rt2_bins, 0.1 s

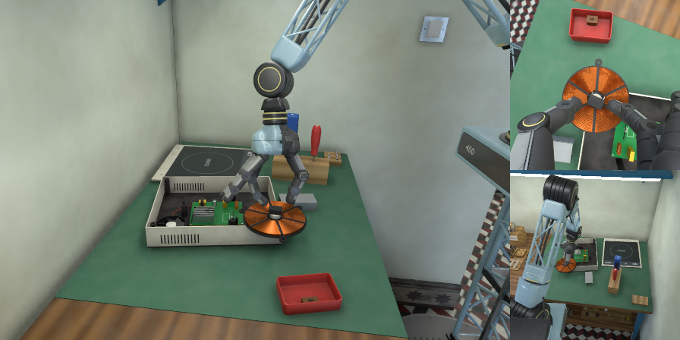R 632 -17 126, -7 31 -95, 98 21 -1, 45, tips 0 -35 176, 30 124 157, 0 33 178, -30 122 159. Base. Camera 685 741 557, 0 -90 -43, -100 -2 4

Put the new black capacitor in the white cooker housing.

0 128 126 127 145 131 116 179 128 128 128 128 128 128 128 128 128 128 128 128 128 128 128
